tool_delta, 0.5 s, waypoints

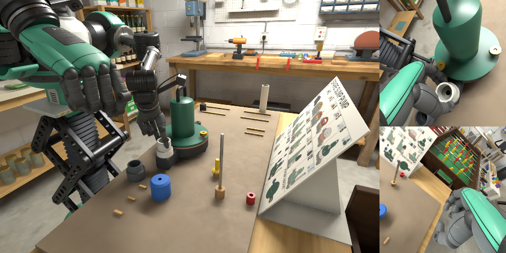R -144 130 309, 0 100 1, 94 0 -35, 14, tips 18 26 107, 17 68 108, 7 43 74, -10 41 66, -22 39 60. L -91 331 586, 24 96 -16, 33 -24 -91, 41, tips 17 -17 125, 23 -72 125, 6 -74 125, -10 -41 58, -22 -41 52. Base. Camera 1254, -1 43 90, 100 3 0

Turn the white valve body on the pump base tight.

R500500500500500500501t500500500i500500500m500500499r500500500l500500500 L497501500507510458505t499500500i500496500m500497500r500501506l501501504 B500500500
